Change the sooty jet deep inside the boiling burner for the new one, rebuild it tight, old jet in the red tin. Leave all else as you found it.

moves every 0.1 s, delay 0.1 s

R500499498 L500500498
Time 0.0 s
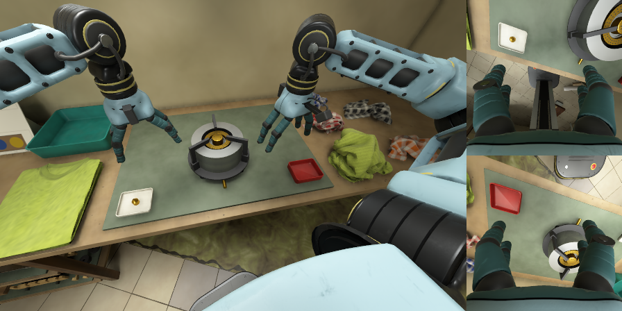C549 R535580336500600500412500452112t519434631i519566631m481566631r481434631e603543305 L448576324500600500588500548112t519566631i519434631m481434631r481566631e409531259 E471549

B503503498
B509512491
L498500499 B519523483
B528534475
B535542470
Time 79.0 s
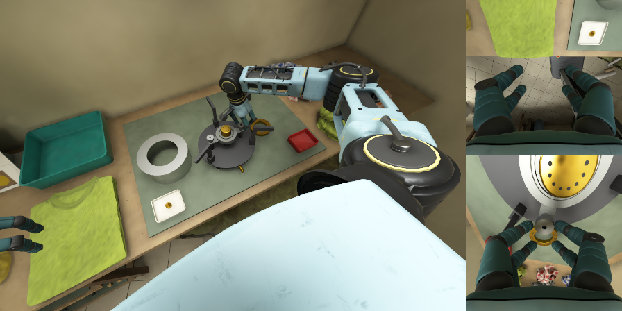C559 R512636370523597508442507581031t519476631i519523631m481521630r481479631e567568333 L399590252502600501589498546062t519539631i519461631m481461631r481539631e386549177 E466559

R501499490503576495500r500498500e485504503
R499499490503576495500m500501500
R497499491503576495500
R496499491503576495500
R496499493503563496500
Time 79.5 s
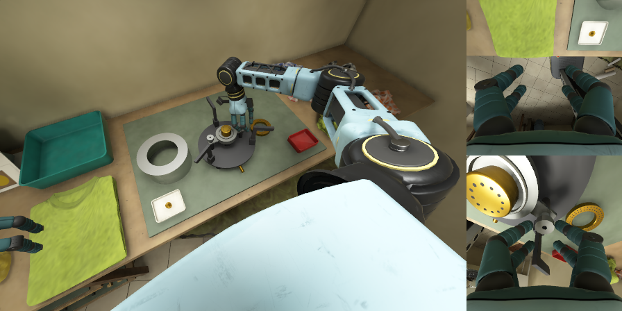C559 R512635366525595483547504588031t519476631i519524632m481523631r481476631e562570334 L399590252502600501589498546062t519539631i519461631m481461631r481539631e386549177 E466559

R498499496502540497500
hold
hold
R500500499
hold
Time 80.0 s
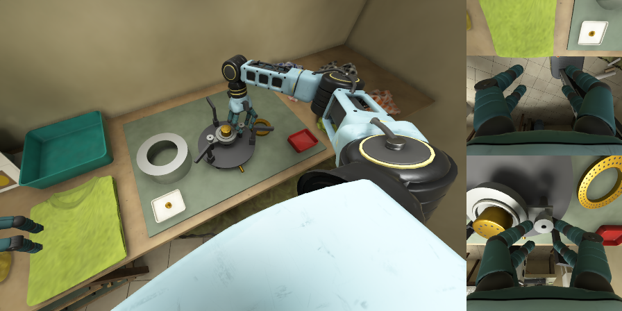C559 R510635364516595473587499549031t519476631i519524632m481523631r481476631e563572333 L399590252502600501589498546062t519539631i519461631m481461631r481539631e386549177 E466559

Rt500505500i500494499m500496500r500504500
hold
Rt500505500m500496500r500504500
Rt500500499i500499500m500496500r500504500
Rt500508497i500488496m500490497r500510497
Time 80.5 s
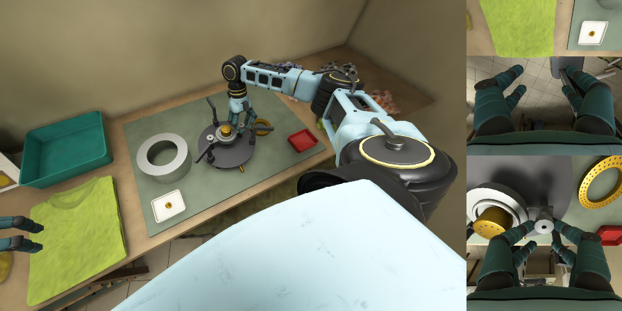C559 R510635364516595473587499549025t519480632i519521631m481519631r481480631e563572333 L399590252502600501589498546062t519539631i519461631m481461631r481539631e386549177 E466559

Rt500516494i500476490m500480491r500521491
R501499500500496501500t500522491i500467484m500473486r500527486
R503499501499476502500m500480489r500520489
R505499504498452503500i500469485m500486493r500514493
R505499506498434504500t500519493i500472487m500489495r500511495e496493503
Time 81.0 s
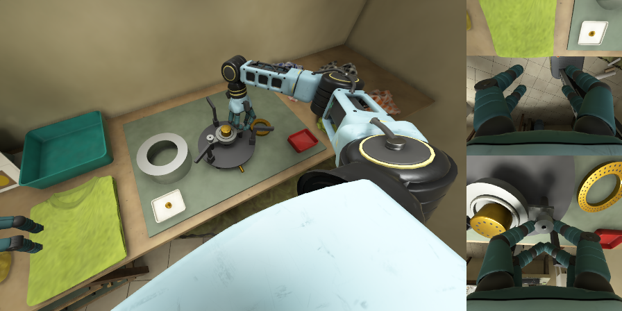C559 R511635365518595475579501561021t519481630i519519631m481505626r481494626e562572333 L399590252502600501589498546062t519539631i519461631m481461631r481539631e386549177 E466559

R505499507497426504500t500518493i500474488m500490495r500510495
R503499508497424504500t500516494i500475489m500491496r500509496
R501499509497424504500t499515495i500477491m500493497r500507497
R499499508497424505500i500478491m500494497r500506497
R497500508497424505500t499514495i500479492m500495498r500505498e516491498
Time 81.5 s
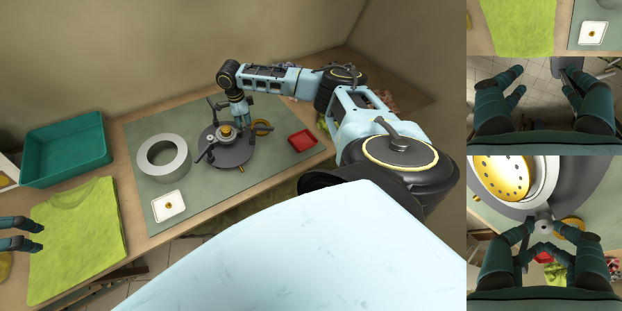C559 R512636369528596498486506599021t519481631i519519631m481506626r481494627e563569334 L399590252502600501589498546062t519539631i519461631m481461631r481539631e386549177 E466559

R495500506497424505500t500513495i500481492m500496498r500504498
R494500505497424504500t500512496i500483494m500497499r500503499
R492499503497424504500m500498499r500502499
R492499502497424504500t500511496i500484494m500499499r500501499
R491499500497423504500t500511497i500485495m500499500r500501500
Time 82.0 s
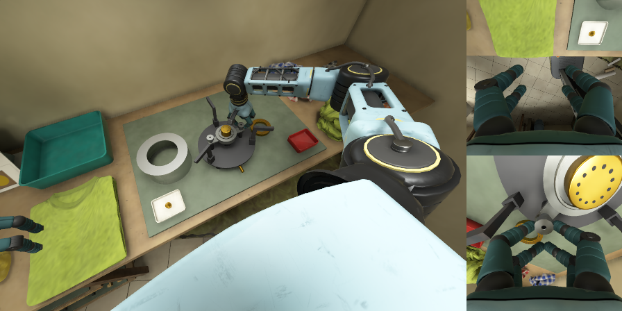C559 R509636372511598517405505532022t519481631i519519631m481506627r481493627e571566332 L399590252502600501589498546062t519539631i519461631m481461631r481539631e386549177 E466559

R491499498497423504500t500510497m500499500r500501500
R492499495497424504500t500511497e513493495
R493499495498432504500t500508497i500488496e509493497
R498499497499473502500t500503499i500496499m500499500r500501500
R502499500501520499500t500499500i500501500m500501500r500499500
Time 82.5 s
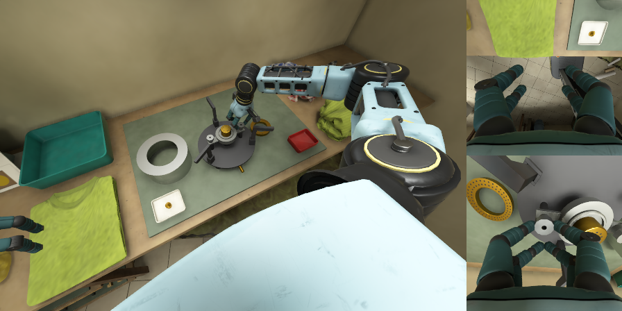C559 R505636371488598512425499434022t519481631i519519631m481507627r481493627e578564330 L399590252502600501589498546062t519539631i519461631m481461631r481539631e386549177 E466559

R507499502502556497500t500497500i500503500m500503500r500497500
R508499502503571496500t500495500i500505500m500505500r500495500
R509499501503575495500
R510499499503576495500t500499500i500502500m500506501r500494501
R509499497503576495500i500499500m500509502r500492502e477506508
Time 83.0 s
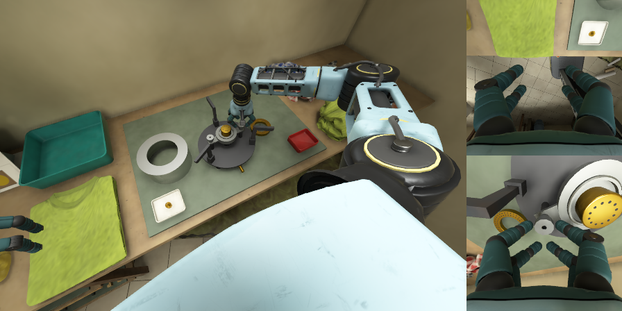C559 R508636372505598518400504506033t519476631i519525631m481511628r481488628e575565331 L399590252502600501589498546062t519539631i519461631m481461631r481539631e386549177 E466559

R509499495504576495500m500509503r500491503e477505507
R507498493504576495500m500508502r500492502e478505506
R506498492504577495500m500505502e478507505
R504499491503577495500m500504501r500497501e481508503
R503499490503576496500r500498501e484507503
